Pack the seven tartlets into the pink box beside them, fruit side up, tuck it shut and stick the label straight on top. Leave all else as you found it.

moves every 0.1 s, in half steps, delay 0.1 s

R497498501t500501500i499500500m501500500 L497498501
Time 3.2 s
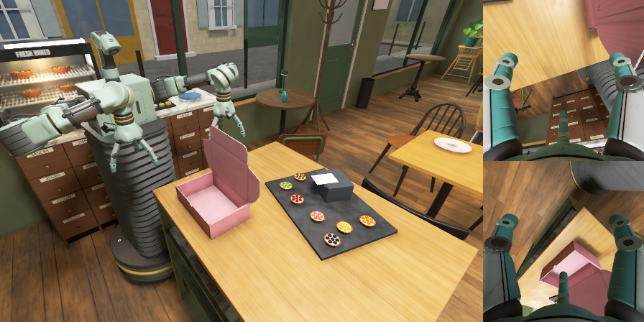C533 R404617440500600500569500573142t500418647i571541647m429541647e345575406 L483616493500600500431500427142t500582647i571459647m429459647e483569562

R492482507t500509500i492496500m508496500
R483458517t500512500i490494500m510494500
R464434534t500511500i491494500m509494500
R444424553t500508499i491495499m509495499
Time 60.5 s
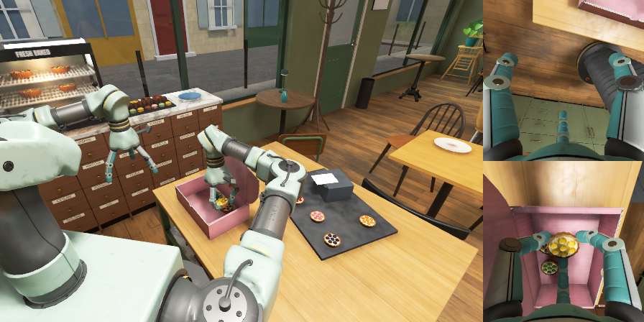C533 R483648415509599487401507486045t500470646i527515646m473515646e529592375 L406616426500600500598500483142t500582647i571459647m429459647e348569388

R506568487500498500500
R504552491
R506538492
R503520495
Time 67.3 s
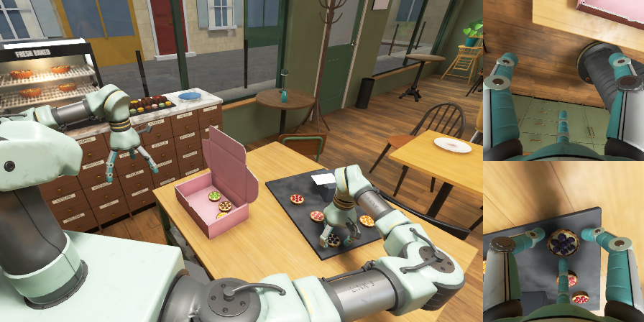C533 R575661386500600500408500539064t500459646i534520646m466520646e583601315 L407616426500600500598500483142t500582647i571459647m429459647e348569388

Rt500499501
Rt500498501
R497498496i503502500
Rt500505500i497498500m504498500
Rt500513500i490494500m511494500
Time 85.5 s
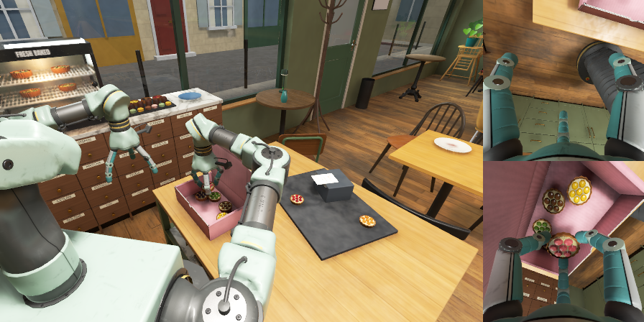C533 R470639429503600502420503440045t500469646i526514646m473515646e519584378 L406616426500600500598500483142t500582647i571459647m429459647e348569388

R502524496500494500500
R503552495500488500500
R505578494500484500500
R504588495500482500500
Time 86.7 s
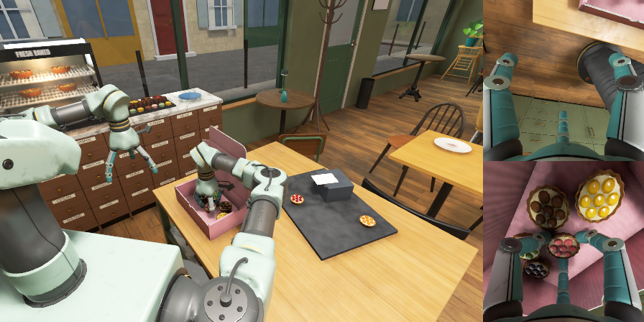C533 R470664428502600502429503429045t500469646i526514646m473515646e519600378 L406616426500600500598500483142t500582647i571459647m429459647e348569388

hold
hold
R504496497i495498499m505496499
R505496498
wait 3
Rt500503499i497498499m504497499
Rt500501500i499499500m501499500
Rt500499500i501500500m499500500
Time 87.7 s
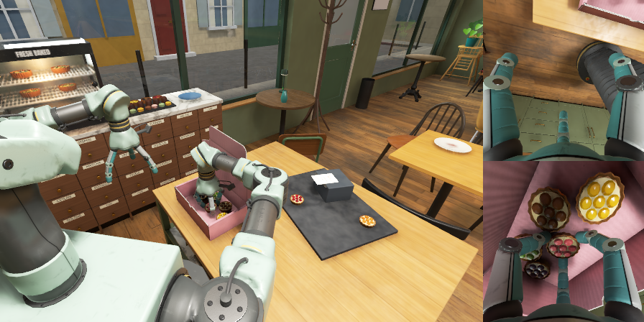C533 R471664429502600502429503429045t500469646i526515646m473515646e520600378 L406616426500600500598500483142t500582647i571459647m429459647e348569388

Rt500498500i502501500m498501500
Rt500497500i503502500m497502500
Rt500496500i504503500m496502500
Rt500489500i510506500m491506500
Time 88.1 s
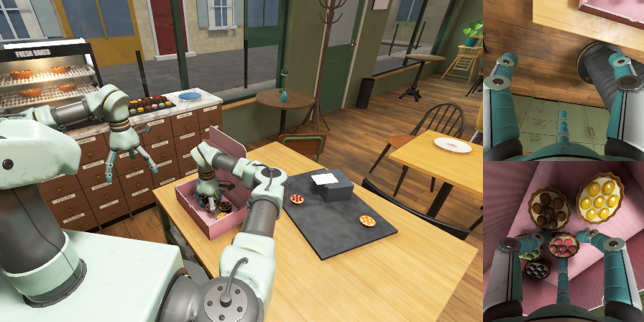C533 R471664429502600502429503429051t500466646i528516646m470516647e520600378 L406616426500600500598500483142t500582647i571459647m429459647e348569388

Rt500490500i510506500
Rt500492500m493505500
hold
hold
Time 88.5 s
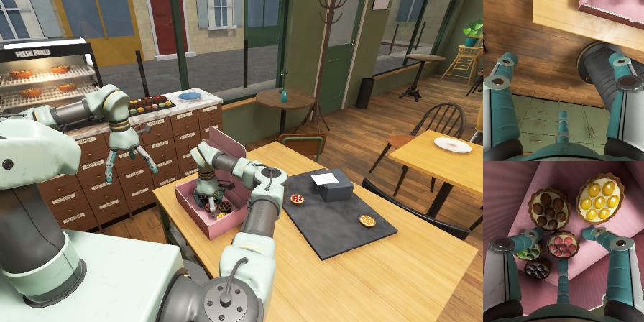C533 R471664429502600502429503429070t500457646i537521646m463521647e520600378 L406616426500600500598500483142t500582647i571459647m429459647e348569388

hold
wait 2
R502492496
R502472496
R502444496
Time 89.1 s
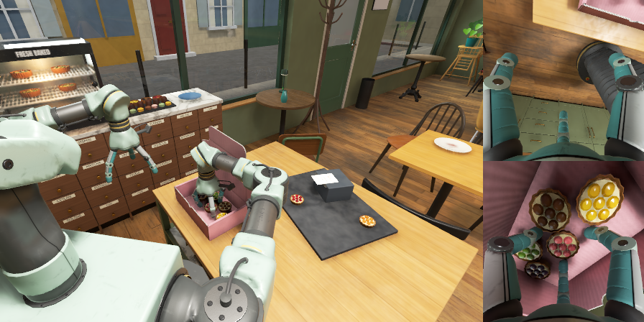C533 R471663428502600502429503429073t500455646i539522646m461522647e520600378 L406616426500600500598500483142t500582647i571459647m429459647e348569388

R502412496
R502394490e498438504
R515398463e528448491
R532418431e559458479
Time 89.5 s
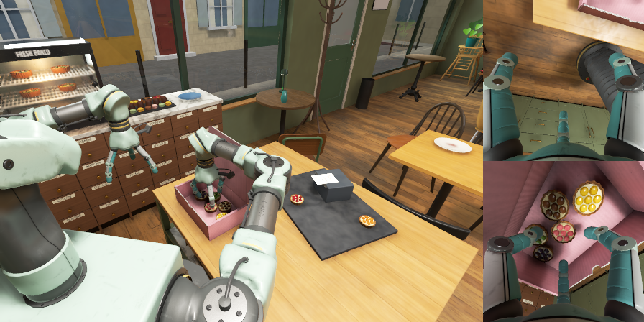C533 R471646427502600502429503429073t500455646i539522646m461523647e522589377 L406616426500600500598500483142t500582647i571459647m429459647e348569388

R554448404500502500500e590478465
R564472391500504500500
R569492386500510500500
R573502386497516501500
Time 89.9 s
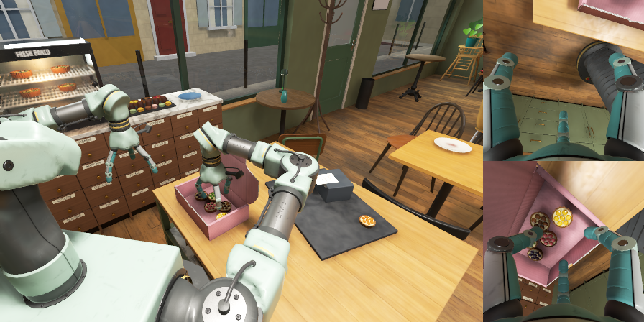C533 R480639411503600503428504431074t500455646i539522646m461523647e535586372 L406616426500600500598500483142t500582647i571459647m429459647e348569388

R579508393499520502500
R588510402499524502500
R601514417500528500500
R613514434499532502500
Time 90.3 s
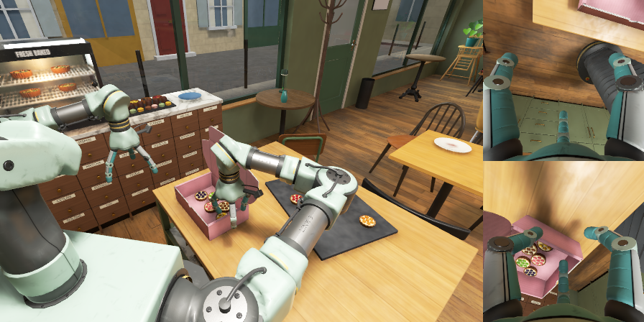C533 R495641393502600503420504441074t500455646i539522646m461523647e554589360 L406616426500600500598500483142t500582647i571459647m429459647e348569388

R622514456499536502500
R625514475501540503500
R617510491502544501500
R607508502502544501500
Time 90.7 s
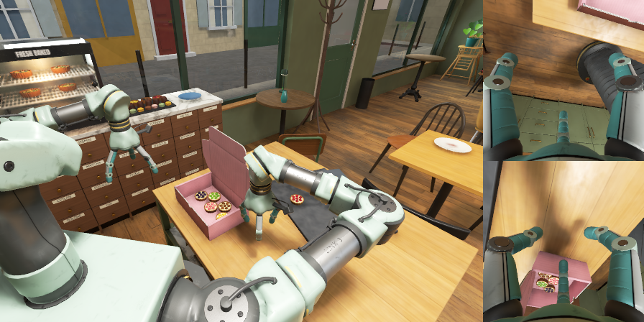C533 R517644385501600504408503461074t500455646i539522646m461523647e570592343 L406616426500600500598500483142t500582647i571459647m429459647e348569388

R589510522502544501500
R574514546502544501500
R559514576502542501500
R554512601502540501500
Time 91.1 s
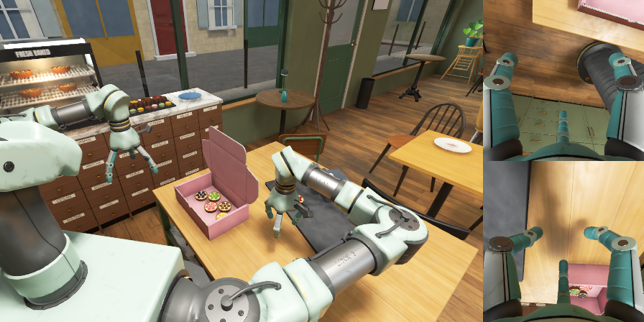C533 R533646391501600504401502488074t500455646i539522646m461523647e576594333 L406616426500600500598500483142t500582647i571459647m429459647e348569388

R553506613503534499500
R554500616503528499500
R556494615503520499500
R558494611503512499500
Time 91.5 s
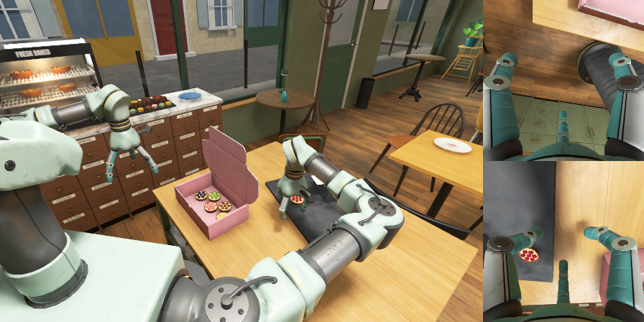C533 R544648411501600504400501509074t500455646i539522646m461523647e571595342 L406616426500600500598500483142t500582647i571459647m429459647e348569388

R557502604503506499500
R552512595
R539526572
R524538547
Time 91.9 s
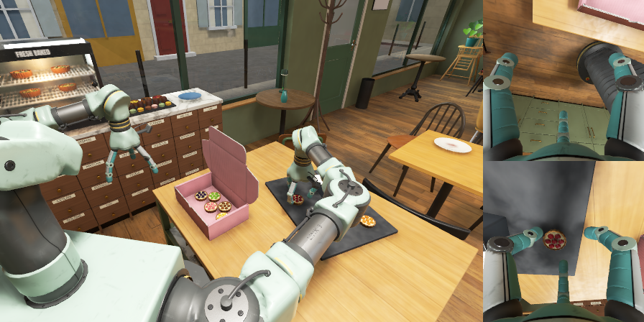C533 R554649430501600504401500514074t500455646i539522646m461523647e559593355 L406616426500600500598500483142t500582647i571459647m429459647e348569388

R511532523
R505518509
hold
hold
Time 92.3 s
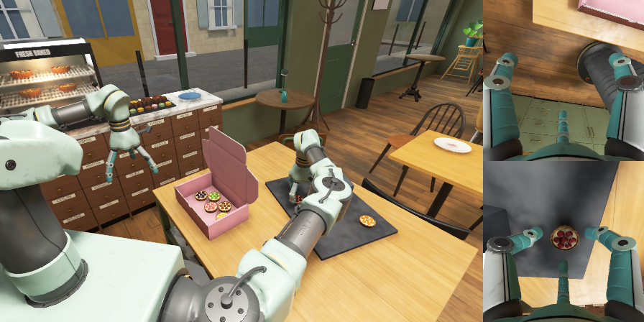C533 R557655435502600505401501514074t500455646i539522646m461523647e553596361 L406616426500600500598500483142t500582647i571459647m429459647e348569388

hold
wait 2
R497496496
R495496496
hold
